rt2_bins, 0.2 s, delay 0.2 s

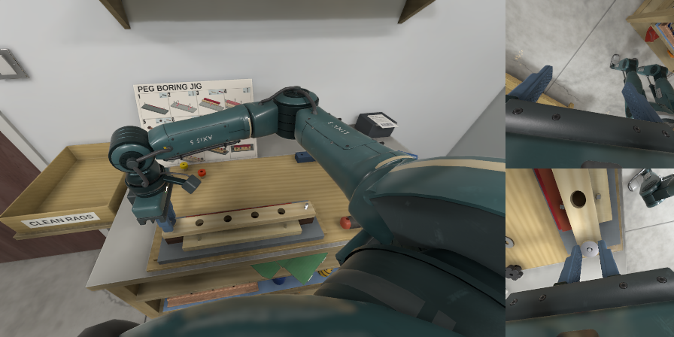R 423 -40 102, 0 0 -100, -89 45 0, 26. L 271 514 289, 0 0 -100, 0 -100 0, 110. Base. Head -36 42. Camera 97 -49 500, 60 -44 -67, -59 -81 0

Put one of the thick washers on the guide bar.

0 128 128 124 128 128 128 255 128 128 128 128 128 128 0 128 128 128 128 128
